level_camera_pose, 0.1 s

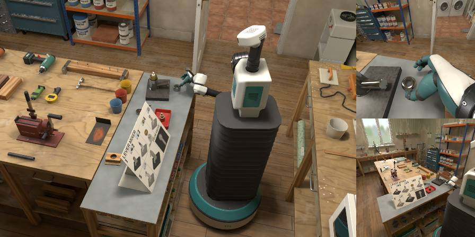R 61 1529 1843, -67 73 14, 21 0 98, 71, tips 15 3 124, 24 89 125, 6 89 125, -10 40 66, -22 39 59. Base. Camera 1607, 2 72 70, 100 -2 0
R515882711433573514521500598071t500500500i500500500m500500500r500500500l500500500 B500500500

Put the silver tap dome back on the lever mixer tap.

R515883711433573514521500598072r500501499
